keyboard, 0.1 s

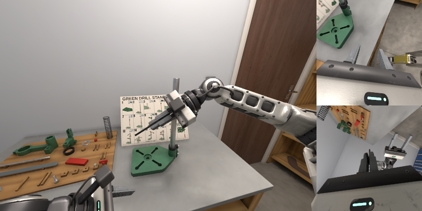R -14 179 298, -84 53 -13, 45 55 -71, 4. L -65 335 163, 59 67 46, 44 21 -87, 53. Base. Head -27 21. Camera 448, 0 35 94, 100 0 0

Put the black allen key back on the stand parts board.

R> a24 s3 i3 q1 j2 x4 L> a10 r17 s6 e2 j3
